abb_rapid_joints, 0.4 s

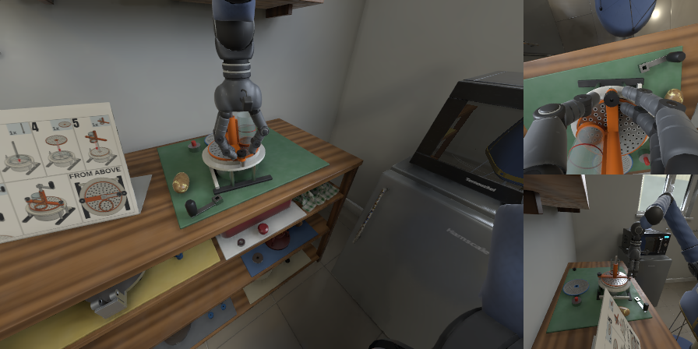R joints 146 25 -116 120 -64 43 88, 577 -51 147, 0 1 -100, -9 100 1, 35, tips 0 -29 176, 15 28 178, -15 28 178. Torso joints 398. Base. Camera 139 -20 387, 78 -15 -61, -20 -98 0
MoveAbsJ [146.4,25.4,-116.4,120.2,-63.8,43.0,87.9], vmax, fine, tool0;
g_MoveTo 34.5;
Set_thumb [0.0,-29.2,176.4];
Set_index [15.2,27.8,177.9];
Set_middle [-15.2,27.8,177.9];
Set_torso [397.8];
Set_base [0.0,0.0,0.0];

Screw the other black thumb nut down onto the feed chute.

MoveAbsJ [149.0,23.9,-120.2,120.1,-59.9,44.0,43.6], vmax, fine, tool0;
g_MoveTo 34.2;
Set_thumb [0.0,-29.3,176.4];
Set_index [15.2,27.4,178.0];
Set_middle [-15.2,27.3,177.8];
